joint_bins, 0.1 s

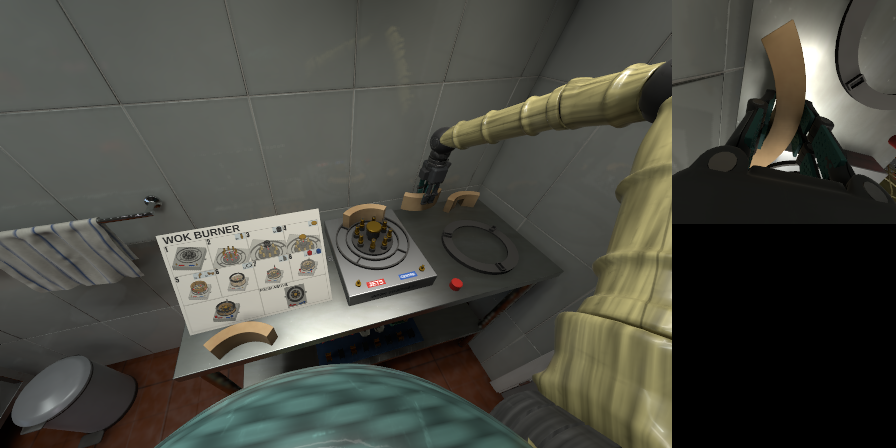R joints 131 42 19 87 -52 -56 98, 800 -483 132, 0 0 -100, -99 -10 0, 30. Torso joints 676. Base. Camera 131 -14 679, 72 -11 -69, -16 -99 0

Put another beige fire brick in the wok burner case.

132 131 131 135 122 126 110 0 127 128 128 128
